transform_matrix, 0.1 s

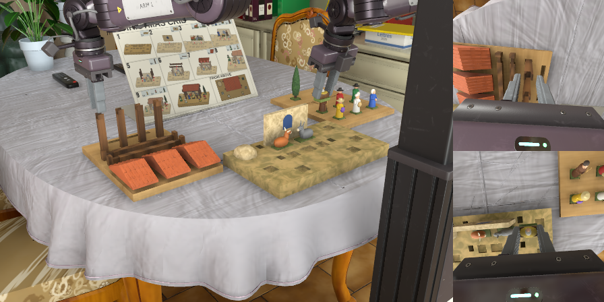R 274 -112 902, 26 0 -97, -2 -100 0, 30. L 524 366 907, 0 0 -100, 100 -1 0, 28. Base. Camera -487 718 1252, 74 -52 -42, -58 -81 -2
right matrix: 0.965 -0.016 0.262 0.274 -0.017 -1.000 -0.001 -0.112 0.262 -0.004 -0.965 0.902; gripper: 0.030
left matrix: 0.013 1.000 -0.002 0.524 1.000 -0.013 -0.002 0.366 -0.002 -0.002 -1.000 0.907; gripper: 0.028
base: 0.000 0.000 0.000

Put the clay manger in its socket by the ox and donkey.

right matrix: 0.965 -0.015 0.260 0.243 -0.015 -1.000 -0.002 -0.070 0.260 -0.002 -0.966 0.905; gripper: 0.000
left matrix: 0.012 1.000 -0.001 0.524 1.000 -0.012 -0.003 0.366 -0.003 -0.001 -1.000 0.907
